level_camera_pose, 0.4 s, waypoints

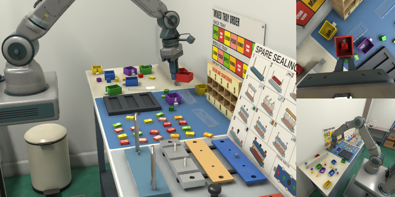R 95 477 1497, 11 99 -6, -44 0 -90, 13. Base. Camera 558, -1 36 93, 100 3 0
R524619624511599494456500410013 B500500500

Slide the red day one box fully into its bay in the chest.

R523618605513599500501500400006
